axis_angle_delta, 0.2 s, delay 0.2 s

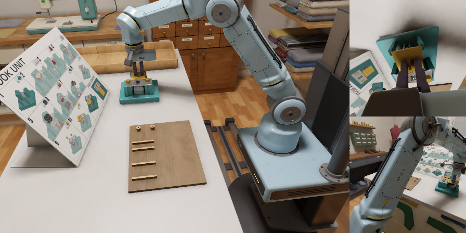R 575 -213 83, 0 -1 -100, -100 2 0, 13. Camera 533 727 542, -8 -81 -59, -99 12 -3

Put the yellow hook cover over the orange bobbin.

position: 0.1 0.1 3.5; rotation: -0.90 0.10 0.42 0.1; gripper: 5.3
